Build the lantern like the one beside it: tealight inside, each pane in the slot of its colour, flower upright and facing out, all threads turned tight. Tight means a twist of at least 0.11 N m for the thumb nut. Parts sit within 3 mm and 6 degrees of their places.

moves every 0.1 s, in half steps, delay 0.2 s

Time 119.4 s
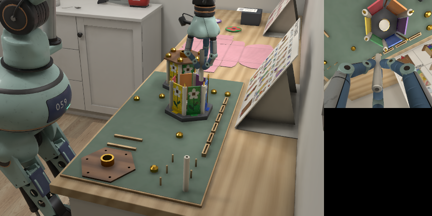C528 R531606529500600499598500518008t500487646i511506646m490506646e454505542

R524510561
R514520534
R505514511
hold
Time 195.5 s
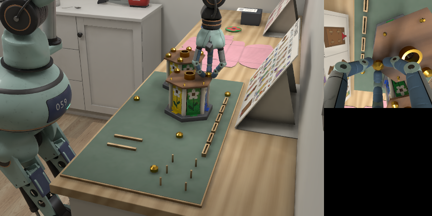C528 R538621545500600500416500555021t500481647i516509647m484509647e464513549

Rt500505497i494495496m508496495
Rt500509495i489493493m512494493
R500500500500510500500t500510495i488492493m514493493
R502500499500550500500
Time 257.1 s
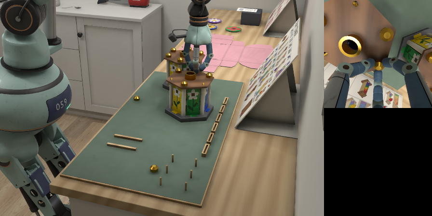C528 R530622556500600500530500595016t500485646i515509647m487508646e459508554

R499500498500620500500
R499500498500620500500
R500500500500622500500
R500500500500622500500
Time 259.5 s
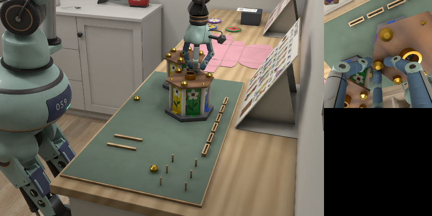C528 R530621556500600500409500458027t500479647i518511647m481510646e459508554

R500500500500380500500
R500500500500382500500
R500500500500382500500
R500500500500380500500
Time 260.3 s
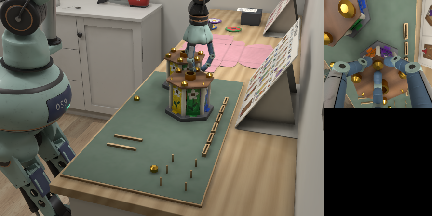C528 R530621556500600500559500419027t500479647i519511647m481510646e459508554

R500500500500380500500
R500500500500378500500
R502502499500380500500
R502502499500380500500
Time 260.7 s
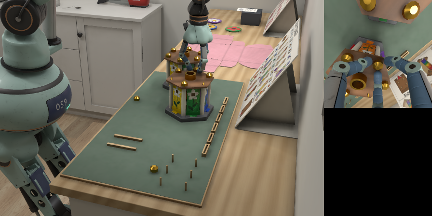C528 R530621556500600500600500496028t500479647i519511647m481510646e459508554

R500500500500382500500
R500500500500380500500
R500500500500380500500
R500500500500380500500
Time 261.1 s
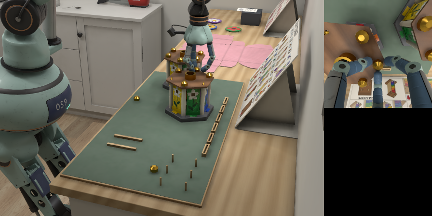C528 R530621556500600500566500576028t500479647i519511647m481510646e459508554

R500500500500380500500
R500500500500380500500
R500500500499378498500
R500500500499382498500t500506500i495497500m504498501
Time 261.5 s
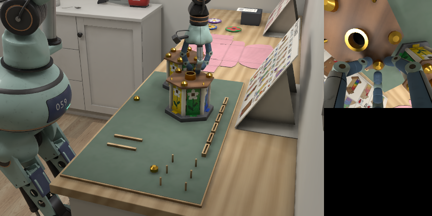C528 R530622556500600500483500598028t500479647i519511647m481510646e459508554

R500500500500380500500
R500500500500388500500t500506500i495497500m504498500
R500500500500430500500t500501499i494497499m506497499
Rt500503499i497498499m504499499
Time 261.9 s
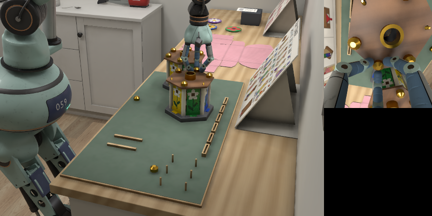C528 R530622556500600500412500547021t500483647i516509647m483509647e459508554

Rt500506497i493495496m508496496
Rt500510495i488493493m512494493
R500500500500508500500t500511495i487492492m514493493
R500500500500544500500m513494493
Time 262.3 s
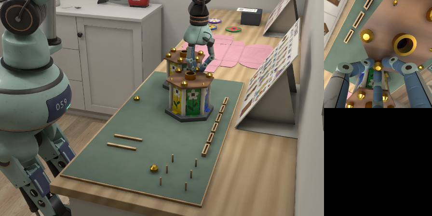C528 R530622556500600500402500518018t500484647i515509647m485508647e459508554

R500500500500584500500
R500500500500604500500
R500498500500606500500i486494493
R500498500500606500500
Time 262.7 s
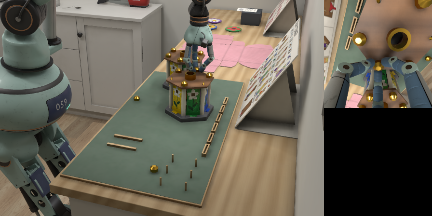C528 R530622556500600500412500548016t500485646i515507647m486508646e459508554

R497498499500606500500
R498500501500606500500m511492494
R500500500500606500500
R500498500500608500500
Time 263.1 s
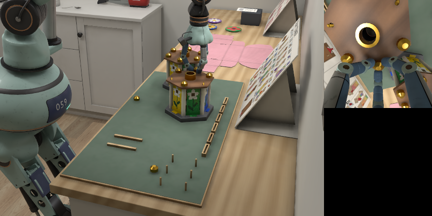C528 R530622556500600500473500596016t500485646i515507647m486508646e459508554

R500498500500606500500
R500500500500606500500
R500500500500600500500
R500500500500564500500
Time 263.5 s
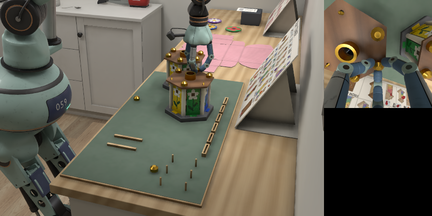C528 R530622556500600500550500587016t500485646i515507647m486508646e459508554

R500500500500524500500
Ri485496493
hold
R500500500500506500500t500512494i483494491m513491492
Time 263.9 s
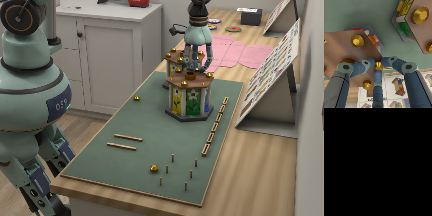C528 R529622556500600500584500554016t500485646i515507647m486508646e459508554

R500500500500544500500t500516492i478490487m519488488
R500502500500580500500t500517491i477490486m520488487
R500502500500574500500
R501502502500554500500
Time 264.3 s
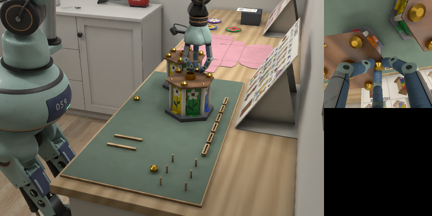C528 R529622556500600500591500542015t500485646i514508646m486507646e459508554

R500502500500544500500
R500502500500542500500
R500502500500542500500
R500502500500542500500
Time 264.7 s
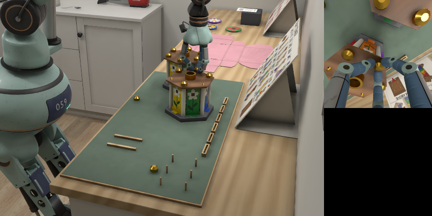C528 R529622556500600500600500497015t500486646i515507646m486508646e459508554

R500502500500540500500
R500502500500540500500
R500502500500542500500i476492486m518485487
R498502501500542500500
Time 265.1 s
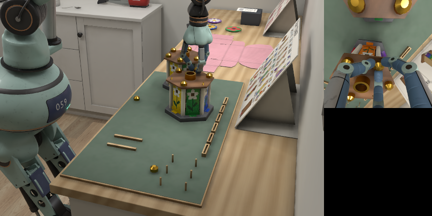C528 R529622556500600500594500467015t500486646i515506646m487509646e459508554

R498502501500542500500
R500502500498542501500i475494486m517484487
R500502500498542501500
R500502500500540500500
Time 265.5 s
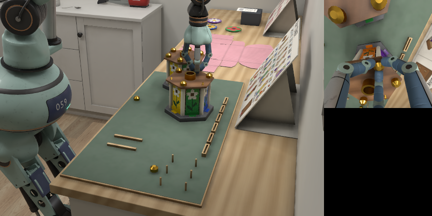C528 R529622556500600500580500439015t500486646i515506646m487510646e459508554

R500502500500524500500i474496486m516481487
hold
hold
Rt501516492i473498487m515479487
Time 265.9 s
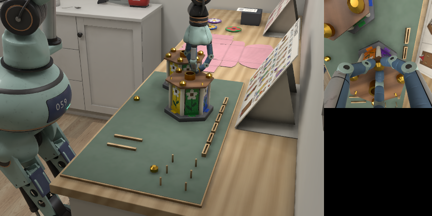C528 R530622556500600499562500421015t500486646i515505646m488511646e459508554

R498502501500504500500
R498502501500512500500
R500502500500522500500t501515492i472499486m515477487
R500502500502528499500
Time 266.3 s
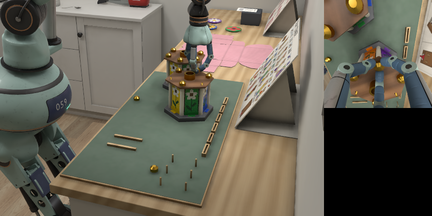C528 R529622556500600499560499420015t500486646i515505646m488511646e459508554

R500502500502526499500
R500502500500516500500t501515492i472501486m514476486
hold
hold
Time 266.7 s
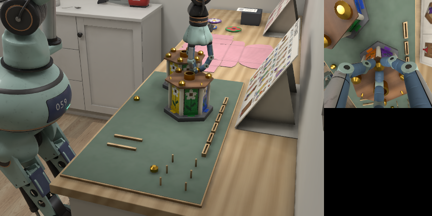C528 R530622556500600499545499411015t500486646i515505646m488511646e459508554

hold
Rt501515492i472501486m513475486
Rt501512494i478497489m513482489
R498498501t500504498i493500497m504494497
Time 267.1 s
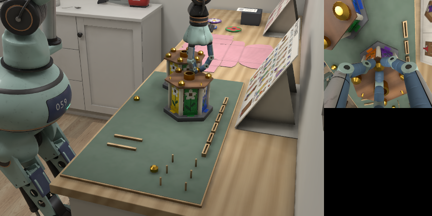C528 R530622556500600499544499410015t500486646i515505646m487511646e459508554

R498496501t500499500i501500500m499501500
Rt500497500i503502500m498501500
R500492500t500495500i504503500m496501500
R500478500
R497460499500498500500t500495500i503502500m496502500
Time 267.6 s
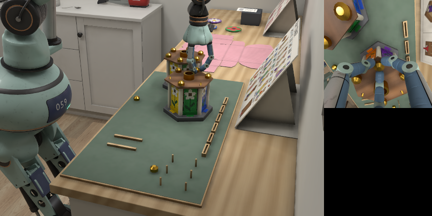C528 R529622557500600499544499410020t500484646i517506646m485513647e459508554

R484444501500482500500t500496500i502503500m497500500
R467438504500464500500t500496500i501503500
R443456507501444502500i500503500m499498500
R428484510501428502500m499499500
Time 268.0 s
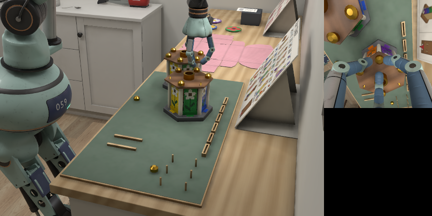C528 R528614557500600499549499413029t500479646i521509646m481514646e455504554

R421508510500420500500
R421522510500420500500
R421530510498420501500
R424534510498420501500
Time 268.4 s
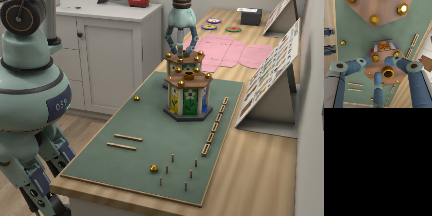C528 R514609559501600500584499446031t500476646i521512646m480512646e443495554

R425536509501422502500
R427538508501422502500
R432544508498422501500
R434550508498420501500
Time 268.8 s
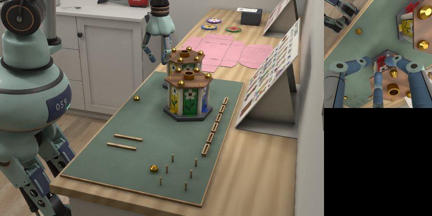C528 R497616561501600500600499503031t500476646i521512646m480512646e436491554

R443560507501420502500
R454566506501422502500
R467574504500430500500
R476578503500442500500
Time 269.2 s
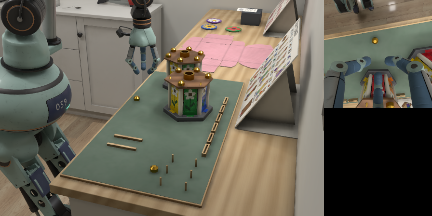C528 R483627563500600500581500559032t500476646i521512646m480512646e436491555

R487564501500466500500
R496544500500486500500
R498522501
R500506500
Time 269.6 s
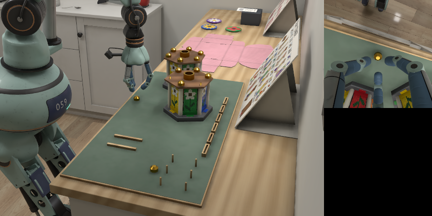C528 R478643563500600500550500587032t500476646i521512646m480512646e448498557

R500500500
hold
R500502500
R502514499
R502526499
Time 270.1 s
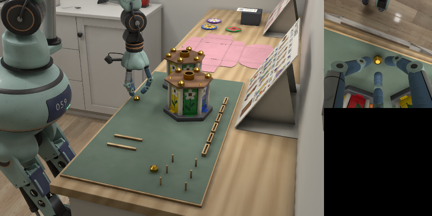C528 R477646563500600500549500587032t500476646i521512646m480512646e450500557

R502530499
R500526500
R500516500
hold
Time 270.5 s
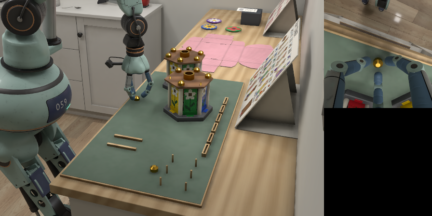C528 R478650563500600500549500587032t500476646i521512646m480512646e454504557

hold
Rt500504500i496498500m504497500
hold
Rt500504500m504497500
Rt500504500i496498500m504498500
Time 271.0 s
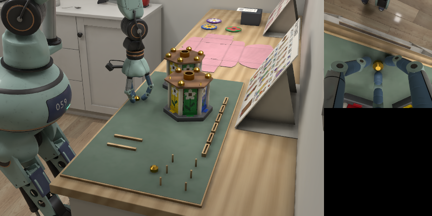C528 R478652563500600500549500587030t500477646i520511646m480512646e456505557

Rt500504500i496498500m504498500
Rt500504500i496498500m504498500
Rt500501500i498499499m502498499
Rt500504498i494496496m507496496
